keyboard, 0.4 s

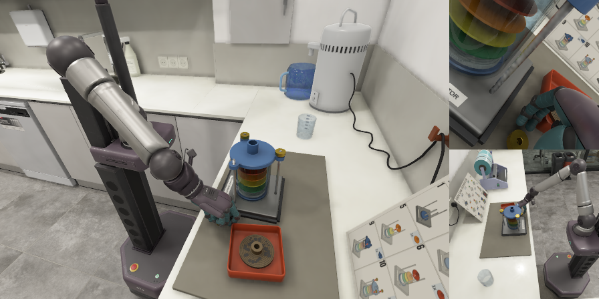R -36 537 416, 3 100 0, 98 -3 -17, 39, tips 15 19 124, 23 73 125, 6 74 125, -10 40 66, -22 39 60. Base. Camera 567, -3 57 82, 100 5 0

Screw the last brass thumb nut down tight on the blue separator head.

> f1 x13 thumb 0 5 0 index 0 -7 0 middle 0 -6 1
